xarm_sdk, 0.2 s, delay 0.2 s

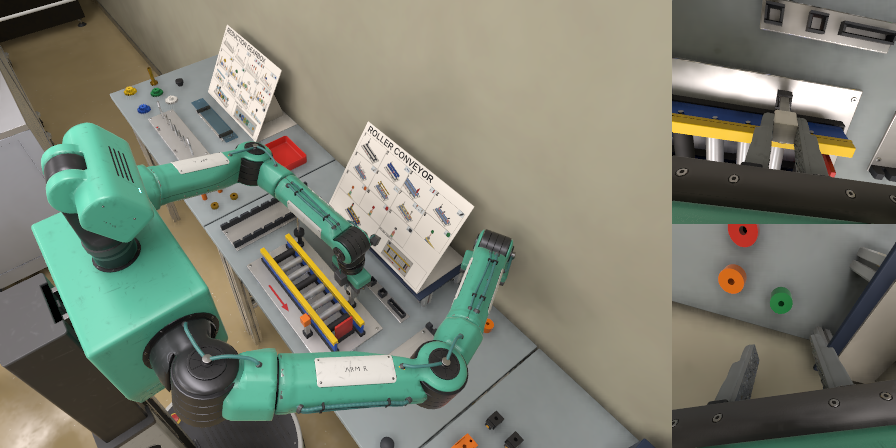R 788 -283 131, 17 9 -98, -49 87 0, 54. L 514 -79 97, 1 0 -100, -2 -100 0, 21. Base. Camera 79 -618 1217, 37 52 -77, 80 -60 -1
right.set_servo_cartesian([788.0, -283.2, 130.9, -179.8, 10.9, -150.4])
right.set_gripper_position(416)
left.set_servo_cartesian([514.2, -78.6, 97.0, 179.9, -0.8, -1.0])
left.set_gripper_position(161)
base.move(0.0, 0.0, 0.0)

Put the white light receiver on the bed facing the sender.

right.set_servo_cartesian([788.2, -283.2, 130.8, -179.8, 10.9, -150.4])
left.set_servo_cartesian([514.3, -78.9, 95.6, 180.1, -0.7, -1.0])
left.set_gripper_position(262)
